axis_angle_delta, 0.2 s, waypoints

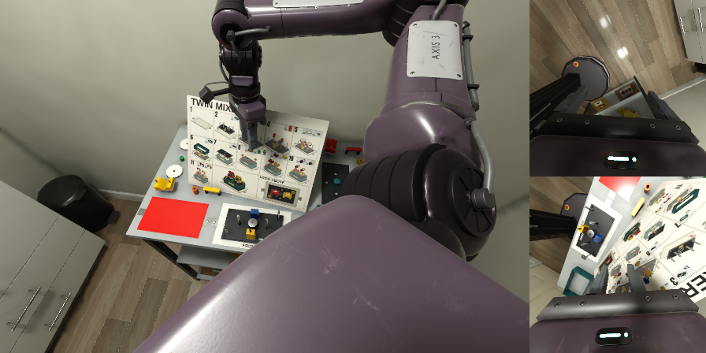R 425 -328 241, -13 11 -99, 94 -31 -16, 34. L 338 300 192, 0 1 -100, 100 0 0, 110. Base. Head -46 56. Camera 104 -52 687, 39 -41 -83, -72 -69 0

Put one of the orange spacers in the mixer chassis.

right position: 2.0 -2.0 2.2; rotation: -0.35 -0.10 -0.93 9.1
left position: 0.0 0.0 0.0; rotation: -0.50 -0.86 -0.08 0.1
base: 0.0 0.0 0.0
head: 0.2 0.0
